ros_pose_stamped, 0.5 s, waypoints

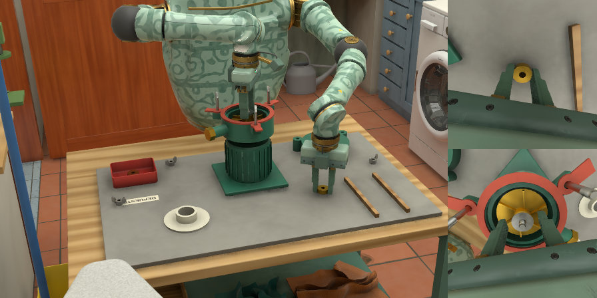R 490 -55 212, 0 0 -100, 86 -51 0, 50. L 623 103 27, 0 -1 -100, 53 85 -1, 27. Base. Camera 1910 -436 836, -87 19 -45, 24 97 -4
right_pose: {position: {x: 0.4899, y: -0.0554, z: 0.2123}, orientation: {x: 0.868, y: 0.497, z: -0.002, w: 0.000}}
right_gripper: {position: 0.0496}
left_pose: {position: {x: 0.6230, y: 0.1034, z: 0.0275}, orientation: {x: -0.277, y: -0.961, z: 0.005, w: 0.000}}
left_gripper: {position: 0.0270}
base: {forward: 0.0000, left: 0.0000, turn_left: 0.000}

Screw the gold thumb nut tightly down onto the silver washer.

right_pose: {position: {x: 0.5054, y: -0.0749, z: 0.2652}, orientation: {x: 0.864, y: 0.503, z: -0.003, w: 0.000}}
right_gripper: {position: 0.0696}
left_pose: {position: {x: 0.6183, y: 0.0980, z: 0.0976}, orientation: {x: -0.181, y: -0.983, z: 0.003, w: 0.000}}
left_gripper: {position: 0.0003}
